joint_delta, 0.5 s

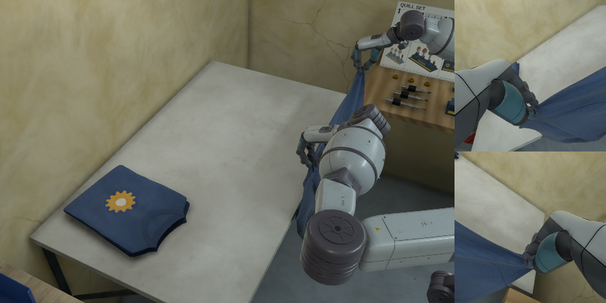R joints 6 74 35 116 68 -65 19, 621 -570 1030, 13 0 -99, 99 -1 13, 0, tips 20 49 153, 30 58 154, 6 63 153. L joints 122 41 -92 132 48 -90 92, 629 29 1030, 13 -1 -99, -99 1 -13, 0, tips 22 -42 154, 31 -62 155, 6 -61 154. Torso joints 421. Base. Camera 399 1086 1989, 33 -67 -66, -90 -44 -1

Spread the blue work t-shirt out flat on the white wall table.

R512603360439511632551500t505529487i498483492m501491496 L467491473431468558470500t502468487i497521490m501508495 B500500500
